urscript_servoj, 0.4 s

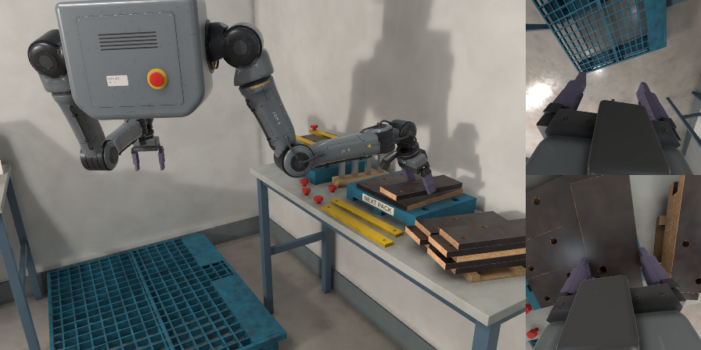R joints 4 16 69 83 -8 -75 7, 244 -784 982, 15 -39 -91, -93 -37 1, 88. L joints 17 -1 -5 86 3 -102 2, 525 214 977, 0 0 -100, 0 -100 0, 94. Torso joints 612. Base. Camera -1071 -361 1501, 94 7 -34, 6 -100 -5
servoj([0.0752, 0.2845, 1.1965, 1.4529, -0.1332, -1.3067, 0.1167]) # right
rq_move(17) # right
servoj([0.2883, -0.0116, -0.0836, 1.4968, 0.0555, -1.7854, 0.0291]) # left
rq_move(0) # left
set_torso([0.612])
set_base([0.000, 0.000, 0.0000])

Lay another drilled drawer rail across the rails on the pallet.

servoj([0.1390, 0.3328, 0.9419, 1.3498, -0.0375, -1.2638, 0.1891]) # right
rq_move(43) # right
servoj([0.2886, -0.0126, -0.0829, 1.4961, 0.0556, -1.7848, 0.0287]) # left
set_base([0.000, 0.000, -0.0004])
